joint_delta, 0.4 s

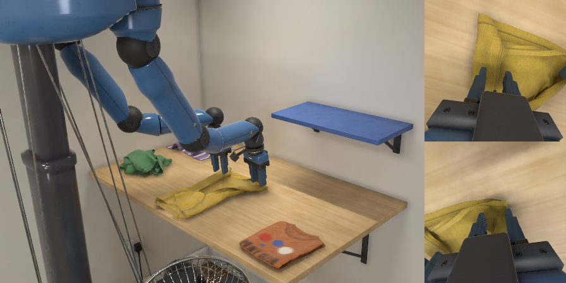R joints -9 26 60 -1 -79 17, 612 -140 36, 14 0 -99, -14 -99 -2, 38. L joints -23 24 67 -2 -85 31, 563 21 51, 10 0 -99, 14 -99 2, 34. Torso joints 720. Base. Camera -616 -1298 815, 61 71 -34, 75 -66 -4

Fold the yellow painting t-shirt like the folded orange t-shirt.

R502505470500525498500 L500505460500534501500 B500500500
